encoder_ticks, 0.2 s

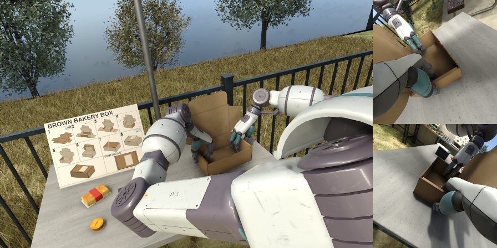R joints 75 37 -61 78 95 -69 -65, 746 -132 22, 0 2 -100, -3 100 2, 7, tips 22 70 148, 29 96 154, 6 99 154. L joints 73 31 -55 83 76 -81 -50, 739 113 44, -1 21 -98, -2 98 21, 21, tips 21 -42 155, 32 -83 154, 5 -85 157. Torso joints 490. Base. Camera -52 454 722, 82 -30 -49, -40 -91 -10
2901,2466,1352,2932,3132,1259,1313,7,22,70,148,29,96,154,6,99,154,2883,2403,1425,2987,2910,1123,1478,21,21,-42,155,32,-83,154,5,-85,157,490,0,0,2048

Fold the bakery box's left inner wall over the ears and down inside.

2902,2464,1345,2929,3122,1260,1315,0,23,74,146,30,93,154,6,99,154,2884,2401,1424,2983,2908,1122,1477,4,23,-68,147,31,-75,152,5,-79,155,490,0,0,2048
